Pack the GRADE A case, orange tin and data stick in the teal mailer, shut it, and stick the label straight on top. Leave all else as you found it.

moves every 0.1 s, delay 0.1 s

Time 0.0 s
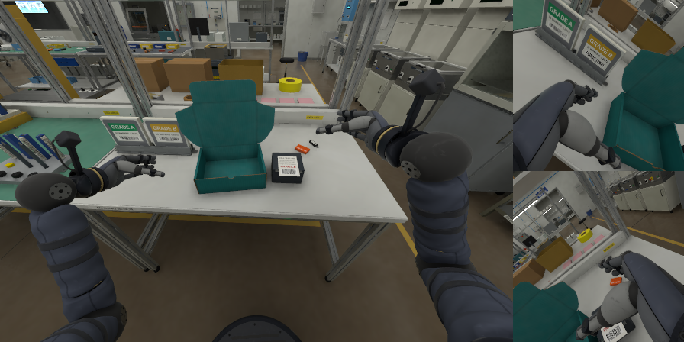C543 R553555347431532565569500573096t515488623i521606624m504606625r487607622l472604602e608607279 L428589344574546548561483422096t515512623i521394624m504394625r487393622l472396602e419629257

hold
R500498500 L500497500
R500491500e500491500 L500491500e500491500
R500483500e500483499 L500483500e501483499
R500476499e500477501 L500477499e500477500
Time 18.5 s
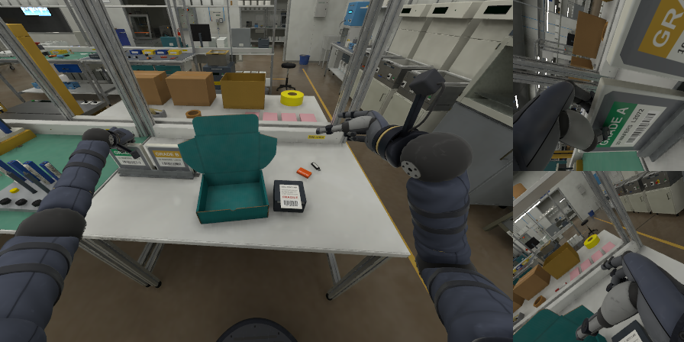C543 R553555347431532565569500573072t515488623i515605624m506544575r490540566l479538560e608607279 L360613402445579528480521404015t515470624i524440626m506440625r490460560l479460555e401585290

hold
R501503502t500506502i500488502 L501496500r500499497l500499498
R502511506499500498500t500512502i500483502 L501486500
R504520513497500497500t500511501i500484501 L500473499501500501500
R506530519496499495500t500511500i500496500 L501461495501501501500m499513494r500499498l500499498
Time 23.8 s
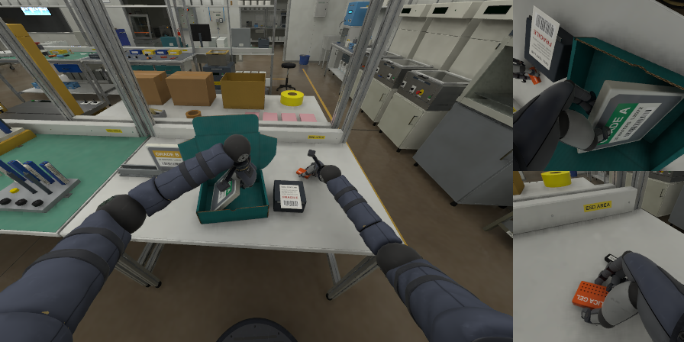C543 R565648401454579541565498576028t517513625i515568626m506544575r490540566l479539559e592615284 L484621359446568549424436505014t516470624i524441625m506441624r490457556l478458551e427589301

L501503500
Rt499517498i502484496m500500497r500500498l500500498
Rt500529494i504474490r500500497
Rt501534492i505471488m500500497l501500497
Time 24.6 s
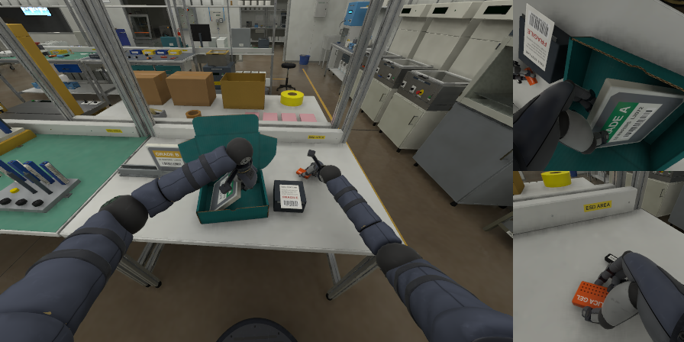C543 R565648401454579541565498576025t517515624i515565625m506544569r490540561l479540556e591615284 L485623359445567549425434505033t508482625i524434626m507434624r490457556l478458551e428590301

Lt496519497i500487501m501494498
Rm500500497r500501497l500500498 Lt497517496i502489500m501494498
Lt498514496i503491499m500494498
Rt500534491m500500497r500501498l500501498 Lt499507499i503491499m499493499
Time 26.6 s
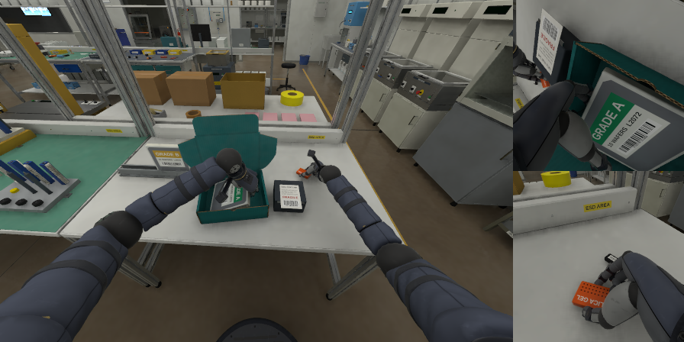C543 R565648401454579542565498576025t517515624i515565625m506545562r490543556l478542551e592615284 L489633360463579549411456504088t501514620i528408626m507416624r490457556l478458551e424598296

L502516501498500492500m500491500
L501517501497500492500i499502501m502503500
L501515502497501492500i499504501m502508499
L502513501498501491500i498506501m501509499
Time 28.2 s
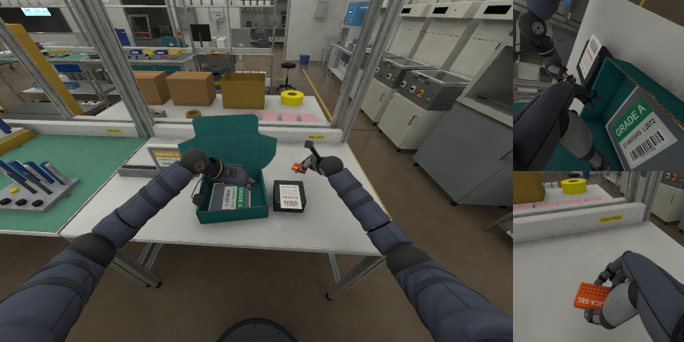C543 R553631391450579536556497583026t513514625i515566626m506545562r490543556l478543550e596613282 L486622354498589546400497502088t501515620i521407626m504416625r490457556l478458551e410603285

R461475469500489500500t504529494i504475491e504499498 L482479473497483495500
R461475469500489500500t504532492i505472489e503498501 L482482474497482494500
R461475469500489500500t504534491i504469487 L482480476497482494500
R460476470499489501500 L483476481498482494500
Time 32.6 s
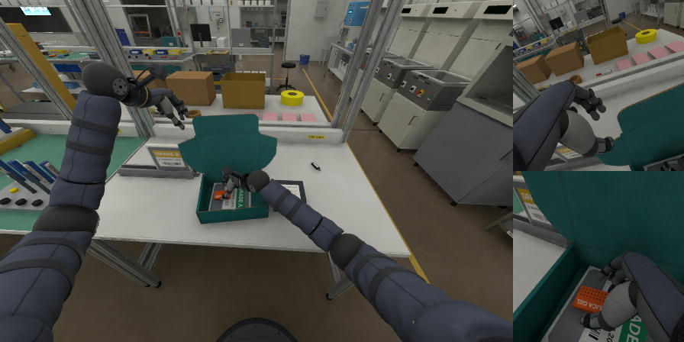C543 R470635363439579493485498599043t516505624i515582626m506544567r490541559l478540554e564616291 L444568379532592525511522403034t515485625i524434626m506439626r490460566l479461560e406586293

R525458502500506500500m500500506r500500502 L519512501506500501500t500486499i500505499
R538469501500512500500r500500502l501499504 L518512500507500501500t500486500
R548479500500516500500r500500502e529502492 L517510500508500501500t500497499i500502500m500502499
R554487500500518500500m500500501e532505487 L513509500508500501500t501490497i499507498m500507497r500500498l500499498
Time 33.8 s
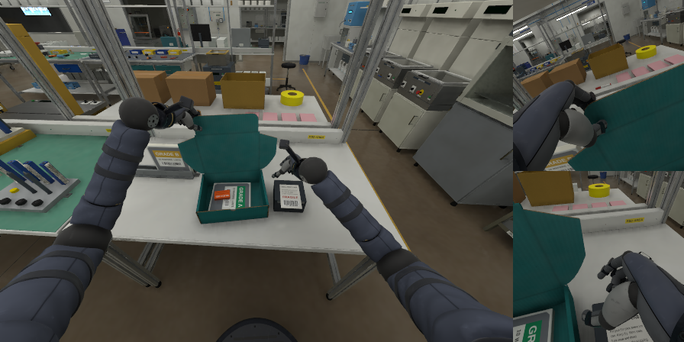C543 R529616371448579534551497586038t515510624i515584625m506544574r490540566l479539559e591617282 L455576380530587540510539408000t516459622i523444624m506446623r490460561l479460555e409597289

R545513528500516499500 Lt500501500i500501500r500499497l500500498
R542515530500515499500 Lt500502501i500501500m501500500l500499498
R541516532500515500500 Lt500502501i501500500r500498499
R540517533501514500500 Lm500499501r500499501l500500501
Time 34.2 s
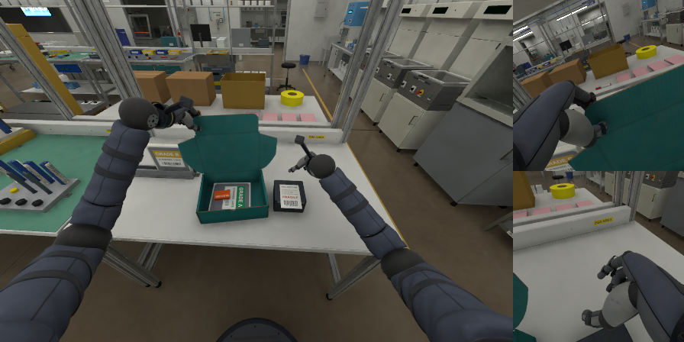C543 R548622384457579544570498572038t515510624i515584625m506544574r490540566l479539559e593616282 L455576381530587540510539408002t516462623i523444625m507446624r490459558l479460553e409597289

R540518533501514500500 Lt499502501r500500502l500500502
R540518532500515499500e493492512 Lr500500503l500501503
R540517533500515499500e492489516 Lr500501503
R539517533500514500500 Lt500501500i500498500m500497500r500500503l501501502
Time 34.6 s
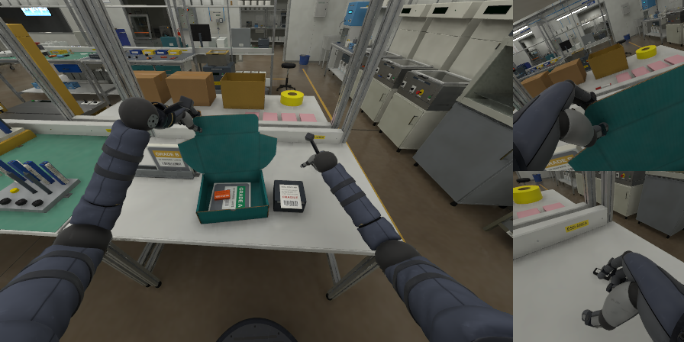C543 R568631400469579553585498553038t515510624i515584625m506544574r490540566l479539559e590612287 L455576380530587540510539408005t515464624i524444625m506445625r490459561l478460555e409597289

R537517531500513500500 Ll501500502
R529513524501511500500 Lr500500502
R520509517501508499500 Lt500501501m500498501r500501503l500500502
R510504509
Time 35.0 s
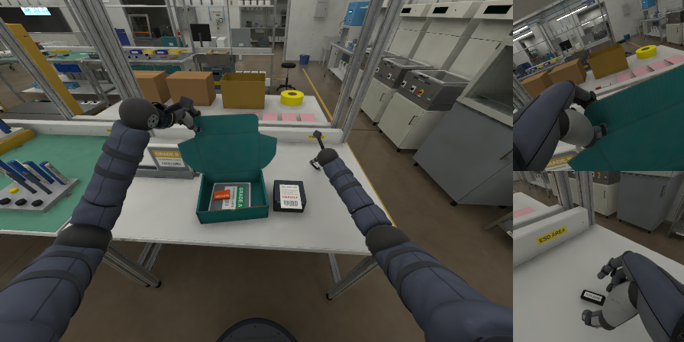C543 R581636410477579557592498540038t515510624i515584625m506544574r490540566l479539559e586609293 L455576380530587540510539408007t515464624i524442625m507442625r490459563l479460557e409597289

Lm500499500l500500502
hold
Ll500500501
R499501500t500504500i500496500 L500500499501500500500
R499506501i500495500 L500500497504500501500
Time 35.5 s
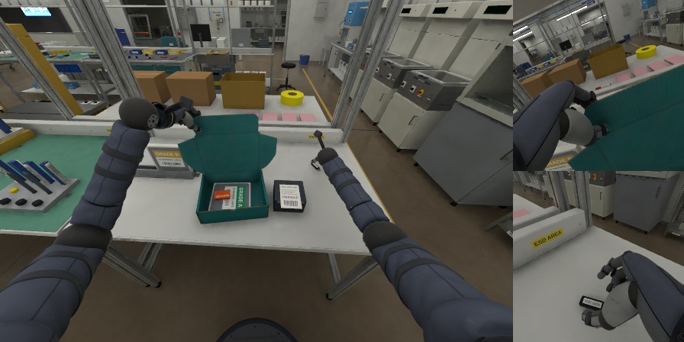C543 R583637412479579558592497538038t515510624i515584625m506544574r490540566l479539559e584607295 L455576381530587540510539408009t515465625i524442625m507441625r490460566l479461559e409597289

R499513502t500504500i500495500 L500501493508500501500
R499518503t500504500i500495500 L501502490512500501500
R498519503t500504500i500495500 L501503488516500502500
R498518503i500495500 L501503487518500502500
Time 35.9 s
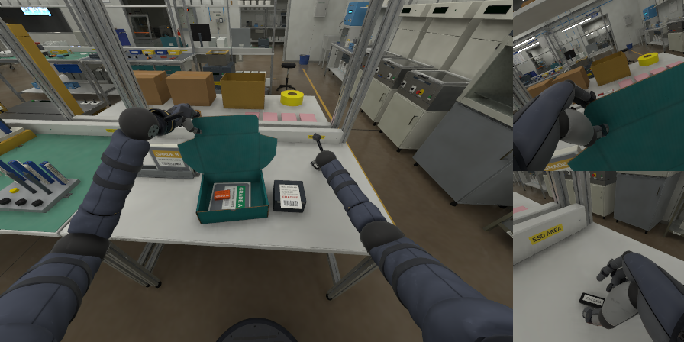C543 R582642413479579558592497538031t515514624i515578626m506544574r490540566l479539559e583607295 L455576378529582549510549413009t515465625i524441625m507441625r490460566l479461560e407602284

R499515503t500504500i500494500 L501503487518500502500
R499508502t500504500i500494500 L502503487517500502500
R500502500t500504500i500494500 L502504487517500502500t500500499i499500500
Rt499504500i500494500 L502504488518500502500
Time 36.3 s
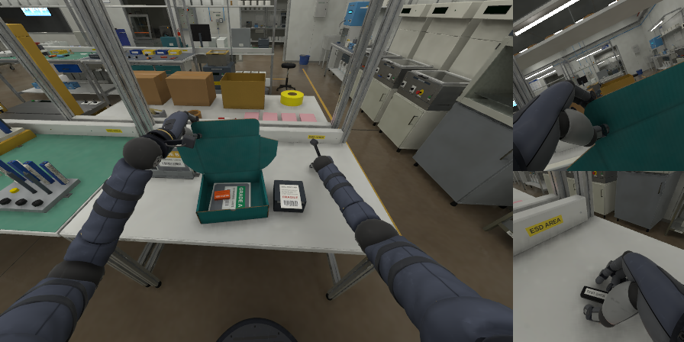C543 R582648414478579558592497538024t516519624i515571626m506544574r490540566l479539559e580607296 L456576374526568569508570429010t515466625i524441625m507441625r490460566l479461560e405611274

Rt499504500i500494500 L502504489518500502500
Rt498505500i500494500 L501504490518500502500t500498499i500502500
Rt498505500i500494500 L501505492519500502500i500503500
Rt498506500i500494500 L501506495520500502500t499496499
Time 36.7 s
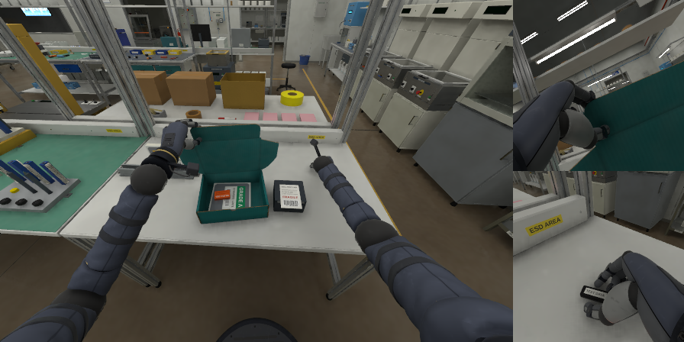C543 R582648414478579558592497538017t517522625i515564626m506544574r490540566l479539559e580607296 L456577369525549584505586449013t516468624i524439626m507441625r490460566l479461560e409621262

Rt499506500i501494500 L501507497520500502500i499505499
Rt499506500i501494500 L501509498520500502500t499494499i499506499
Rt499502499 L500509499521500502500
Rt499513496i502487495m500500499r500500499l500501499 L500510501521500502500t499494499i500507499
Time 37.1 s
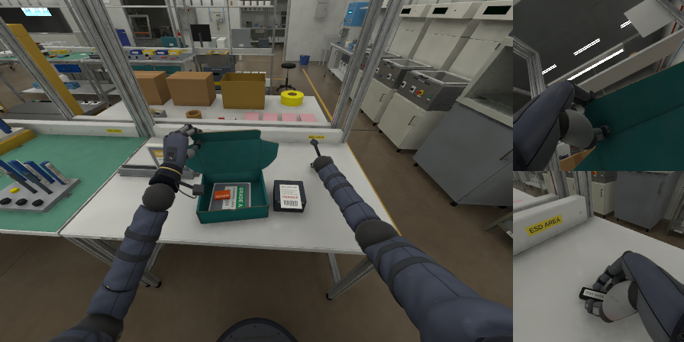C543 R582648414478579558592497538010t517526625i516559626m506544574r490540566l479539559e580607297 L457578367524524594503597475014t515468624i524438626m507441625r490460566l479461560e420631252

Rt501524491i504477489m500500497r500500497l500500498 L500511502520500502500t499493499
Rt502533487i506471484l501500497 L500511502520500502500i499507498
Rt502529489i505474487m500500497r500500497l501500497 L500511502520500502500
Rt500520494i502482492m500500497r500500497 L500511503520500502500t499494499i499506498
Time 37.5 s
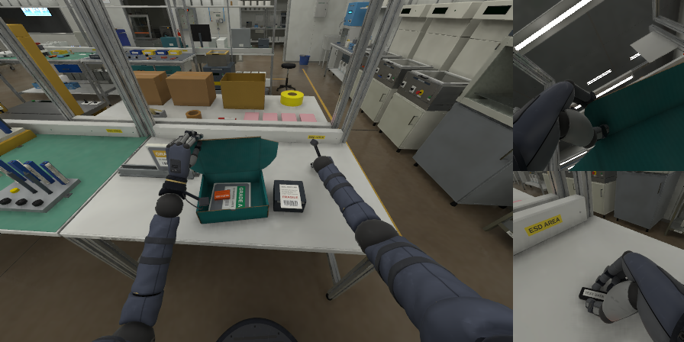C543 R582648414479579558592497538007t517528624i517557625m506544572r490540564l479539558e580607297 L457580367524496597499600504011t515466625i524441626m507441625r490460566l479461560e438637249

Rt500514496i502487495m500500497r500500497l501500498 L500510503519500502500
Rm500500497r500500497l500500498 L500508503515500501500t500495499e505496514
Rt500516496i503484494m500500497r500500497l500500498 L499505503510500500500e498496511
Rt500514496i502485494m500500497l500500498 L499503503506499500500i499503499e498497507
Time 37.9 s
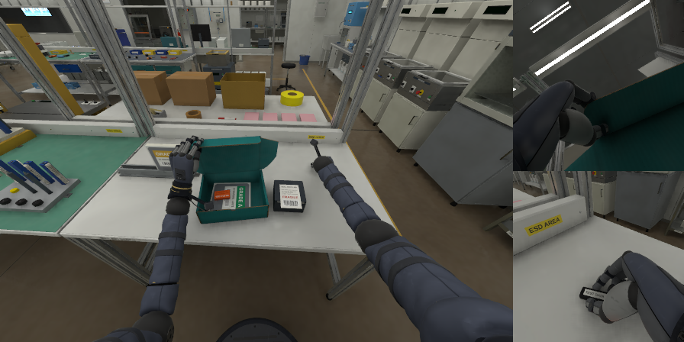C543 R582648414479579558592497538007t516528624i516558626m507544568r490540561l479539555e580607296 L457583366525472593496595530008t514464625i524443625m507441625r490460566l479461560e445636254

Rm500500497r500501497l500501498 Lt501496498
Rm500500497 Li499502499
Lt501497498
R500499501 L499500502499500500500t501501499i500497500m500497500
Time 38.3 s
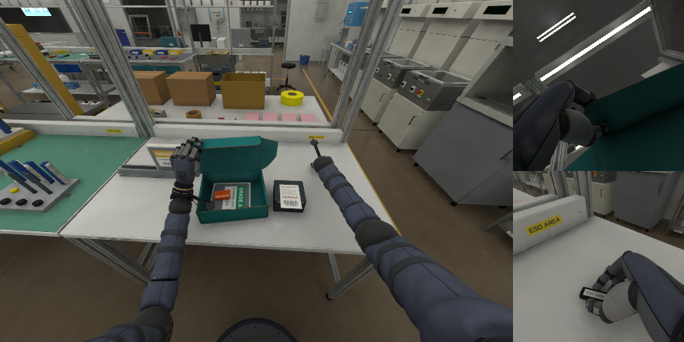C543 R582648414479579558592497538008t516528624i516557625m507544565r490541557l479540552e580607296 L457584366524467591496594535007t515464624i523443625m507441625r490460566l479461560e444635255

R499490500i502486495m500501499r499501499l500501499 L499499503496500500500t501509499i500489500m500490500e493501498
R497478498 L500497503492500499500t501512500i500488500e488501494
R488469489500498500500 L500495503487500498500t500510501i499490500
R478467479500496501500t501515496r500502499l500501500e515509486 L499493504483500498500i499494500
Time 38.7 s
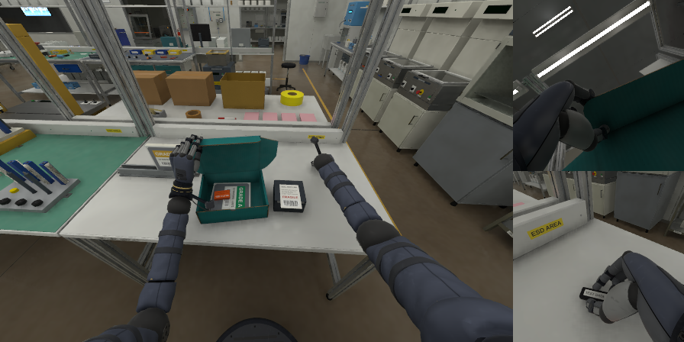C543 R581644413479579558592497538008t516528624i516558625m507545563r490541556l478541551e581607296 L457583367524473593497596529022t516470623i523433625m507433625r490460566l479461560e442636254

R470472470500494500500t502516496i503484494e515513482 L499492504481500498500i500498500
R465477466500493500500t502519494i503481492e511515482 L500492505480500498500
R462481464500492500500t502522493i504478491e508514483 L499492506480500498500i501502500
R461481464500492500500t503525492i505476489 L498492506481500497500i501503500
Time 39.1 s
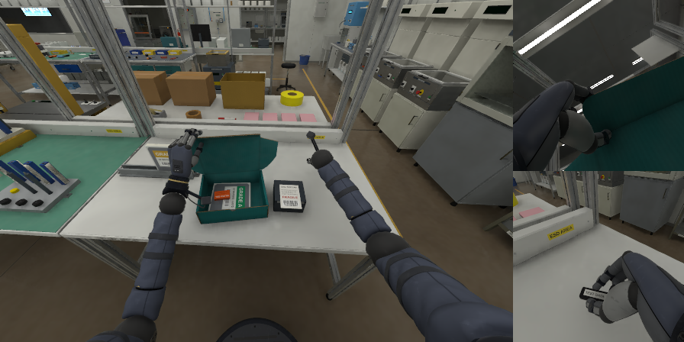C543 R569631402474579556589497545008t516528624i516558625m507545563r490543556l478542551e586612289 L456581369524498597499600502032t515475624i523427625m507431625r490460566l479461560e434636251

R462480464500492500500t503528490i505473487 L498492505481500497500
R462481464499492501500t503531488i506471485 L498493505480500498500i500503500
R461482465499492501500 L498493506480500498500
R458484467500493500500e494506497 L497494507481500498500
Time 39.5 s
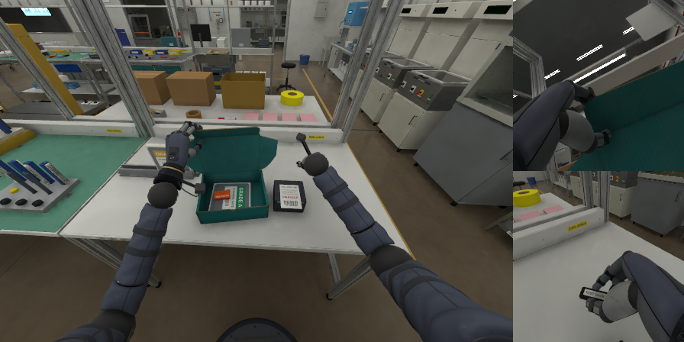C543 R553623386468579553584497555007t516529624i516557625m507545563r490543556l478542551e587617283 L456579372524525594503596473030t515475624i524430625m507431625r490460566l479461560e422631255

R455487470500493500500t503530488e489505500 L497494507481500498500
R452491473500493500500e483505502 L497493506480500498500
R450495477499493500500 L491490502481500498500
R448499480499493500500t502523492i504477489m500500499 L483487498482500498500
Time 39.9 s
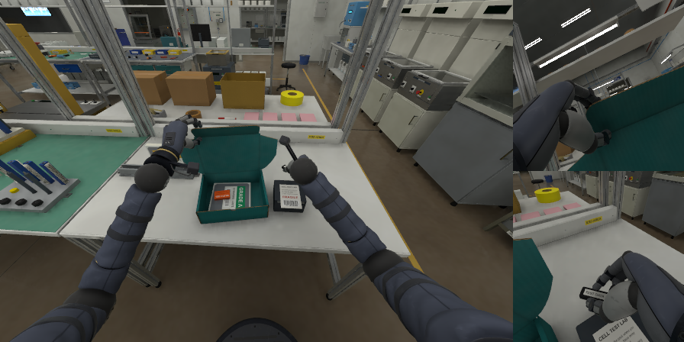C543 R534617373463579549578497563007t516529624i516557625m507545563r490543556l478542551e583620283 L455577374526550583506585447029t515475624i524431625m507431625r490460566l479461560e411621265

R446503485500494500500t502514496i503485494l500500499 L477485493483500498500
R445506488500494500500i502486495e469502504 L473486490484500498500
R446508490500494500500t502514496e470500505 L468496487485501494500
R448510491500495501500e469500503 L464508486486501489500
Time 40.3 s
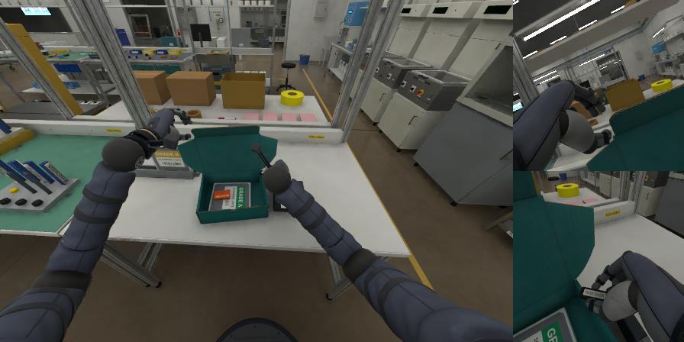C543 R512618366459579545571497570008t517528624i517558626m507545562r490543556l478542550e570622284 L446572371527568568509569428029t515475624i524431625m507431625r490460566l479461560e400609271

R453519494500496501500e472503498 L462517486488501485500
R461528497500496500500e479504495 L461521486489501483500e483503469
R476538500t501515496i503483494l501500501e489507491 L465523488490501483500
R489541502t501518495i503480492e497508490 L470523492490501484500
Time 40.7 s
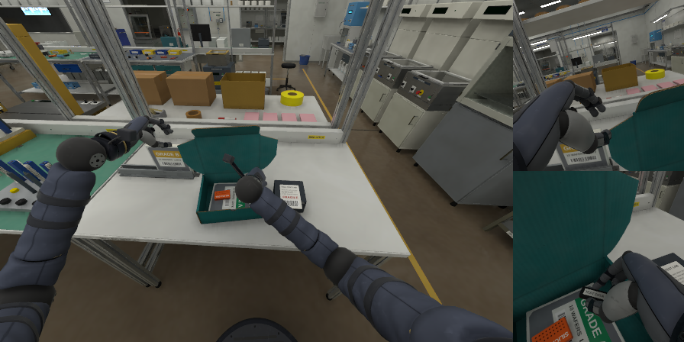C543 R492626363456579542567497574008t517529624i516558626m507545562r490543556l478542550e559622284 L431578365543572554519551416029t515475624i524431625m507431625r490460566l479461560e390607260

R497535503t502521493i504478490e501506491 L477523499489501484500
R499526502t501520494i503480492e501504494 L484523505489502483500
R499514502t501514496i503486495 L491522512490502483500
L497522518490501484500
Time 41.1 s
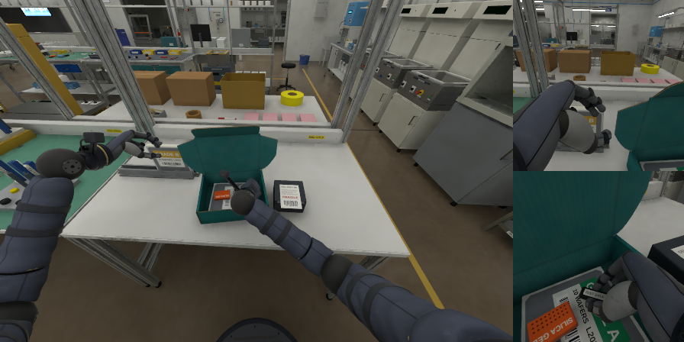C543 R488641364455579542566497575008t517528624i516557625m507545562r490543556l478542551e557625281 L421588363561567542528532409029t515475624i524431625m507431625r490460566l479461560e388608254

L505521524489501484500
L510521526490501485500
L511516523492500488500
L508511517494500492500
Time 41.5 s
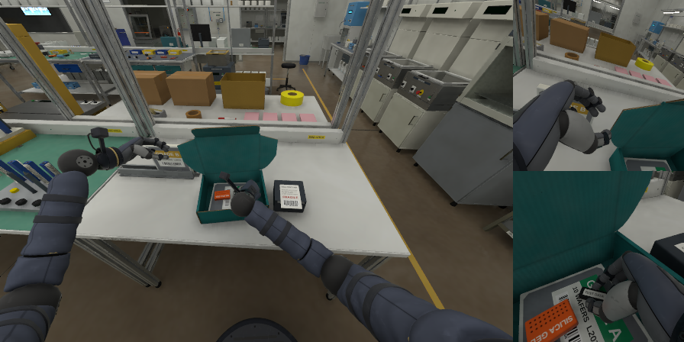C543 R488642364455579542566497575008t517528624i517558626m507545562r490543556l478542551e557625281 L423597372577555531531510405029t515475624i524431625m507431625r490460566l479461560e394609262

L504505508497500496500
hold
hold
L500500500
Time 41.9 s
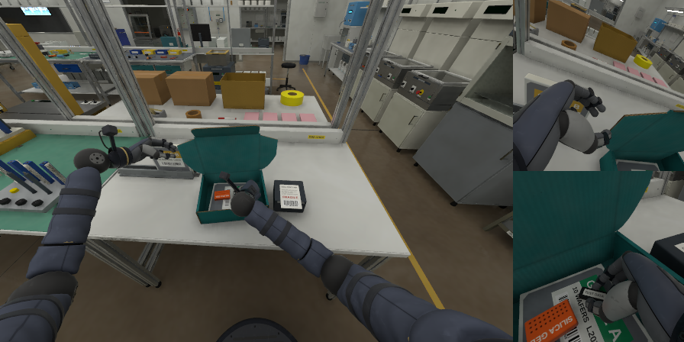C543 R488642364455579542566497575008t517528624i517558626m507545562r490543556l478542551e557625281 L425599376581551528531502405029t515475624i524431625m507431625r490460566l479461560e397610266

hold
Rt500507498i500493497
R501501500t500499500i500499500
Rt500499500i500502500
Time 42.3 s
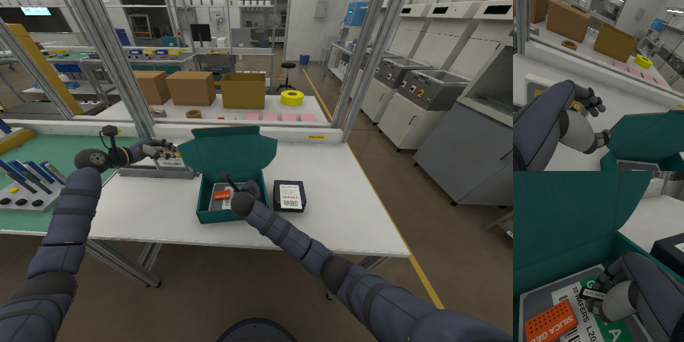C543 R488642364455579542566497575008t517528624i517558626m507545562r490543556l478542551e557625281 L425600376581551529532503405029t515475624i524431625m507431625r490460566l479461560e397610266

R500500500t500498500i500503500
R500497499t500497500i500504500
R500494499t499492500i499511500m500500502r500499502l500499501
R502484498i499512500m500499507r500496504l501497503
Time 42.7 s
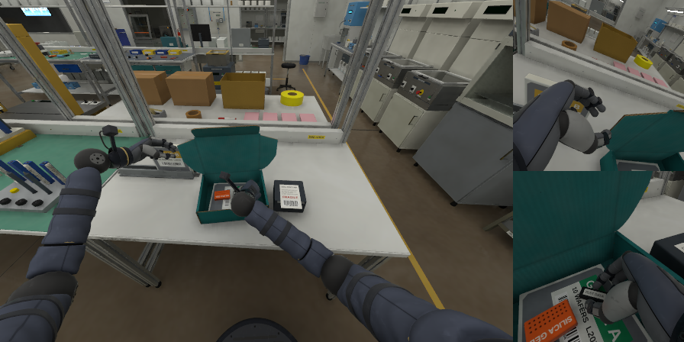C543 R488642364455579542566497575013t517525624i517561626m507545562r490543556l478542551e558625281 L425600376581551529532503405029t515475624i524431625m507431625r490460566l479461560e397610266

R504470497t499497500m500499508r500499505l500499504
R506464496t499501500m500498508r500499503l500499503
R506468496i499501500m499500505r500501505l500501504e504494508
R506479498500499501500m499500504l501499504
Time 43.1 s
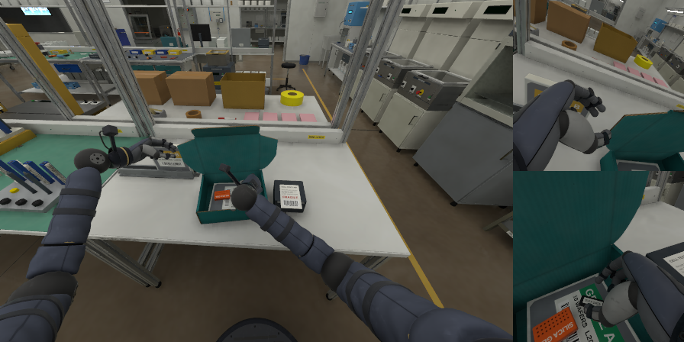C543 R489631363455579542566497575023t516520624i516573626m507544570r490541561l478540555e558624282 L425600376581551529532503405029t515475624i524431625m507431625r490460566l479461560e397610266

Rl501499504
R501498500r500500502
hold
Rr500499501
Rt499499500i500501500m500500501
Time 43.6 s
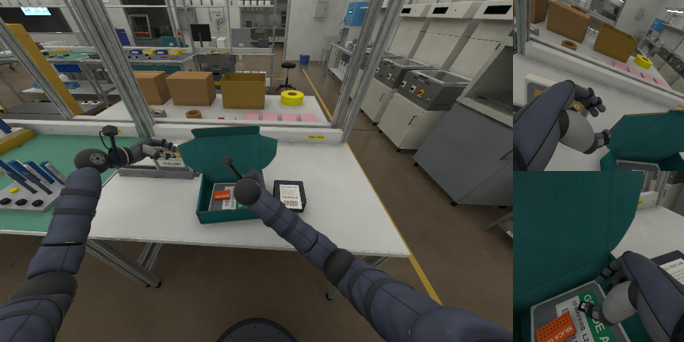C543 R491626362454579542566498576022t516521624i515573626m506543574r490541565l479539559e559623284 L425600376581551529532503405029t515475624i524431625m507431625r490460566l479461560e397610266

Rt499492501i501509501m500501512
Rt499480502i502520501m499513534
Rt500472500i505525500m498544548
Rt501474497i505520498m498558538
Ri507514497m501545518
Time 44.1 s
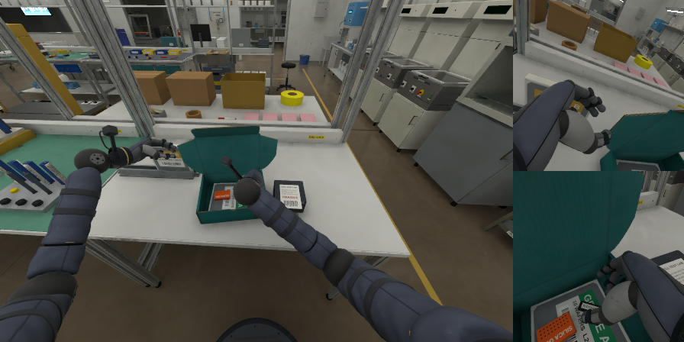C543 R491626362454579542566498576055t514503626i517592627m505555608r490540566l479539559e559623284 L425600376581551529532503405029t515475624i524431625m507431625r490460566l479461560e397610266

Rt500493498m502526502
Ri503506498m502511499
hold
hold
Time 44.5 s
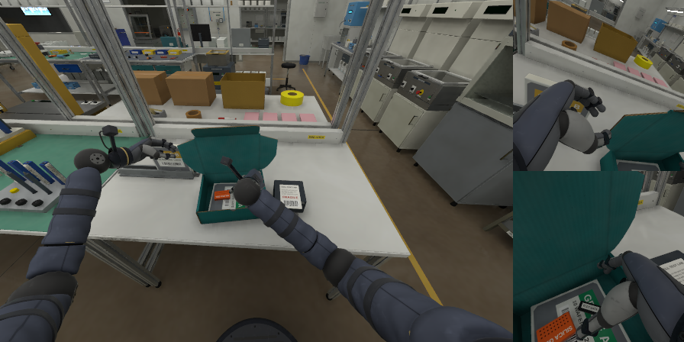C543 R491626362454579542566498576096t515488623i524603625m506604625r490540566l479539559e559623284 L425600376581551529532503405029t515475624i524431625m507431625r490460566l479461560e397610266

R504492496501498501500t500508501i500493500m500490500
R509483491502495503500t500512501i500490500m500487500
R516473486503491505500t500513501i500490500m500487500e530499500
R523467483503487507500t500513500i500490499m500487500e541496500
